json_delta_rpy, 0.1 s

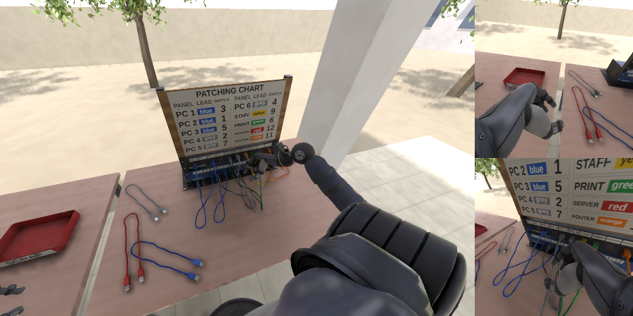R 444 -332 994, 9 64 -77, 99 -14 0, 17, tips 15 24 124, 15 70 125, 6 43 74, -10 40 66, -21 39 60. L 446 334 994, 9 -64 -77, -99 -14 0, 17, tips 15 -24 124, 15 -70 125, 7 -43 74, -10 -40 66, -21 -39 60. Base. Head -35 42. Camera 119 -48 1471, 61 -43 -67, -57 -82 0

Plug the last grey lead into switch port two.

{"right": {"position": {"x": -0.1, "y": -0.4, "z": -0.1}}, "base": {"forward": 0.0, "left": 0.0, "turn_left": -3.3}}
